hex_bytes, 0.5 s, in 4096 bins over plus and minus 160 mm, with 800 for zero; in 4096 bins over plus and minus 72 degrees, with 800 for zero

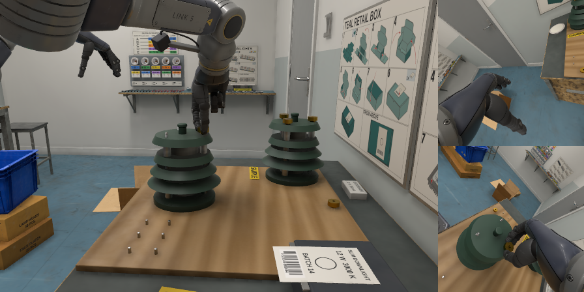R -35 133 704, 0 100 -1, -20 1 98, 17, tips 15 31 124, 24 62 125, 6 64 125, -10 40 59, -21 40 54. L -384 32 1081, 0 100 0, -79 0 -62, 96, tips 15 12 123, 21 -106 124, 4 -106 125, -13 -107 122, -28 -104 102. Base. Camera 321, 0 25 97, 100 0 0

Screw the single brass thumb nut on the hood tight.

80A80A8027FC802E62FA67F97F580C8008008008008008007FA80A7EE7FC80C7F27FB801801800800800000800800800800800800800800800800800800800800800800800800
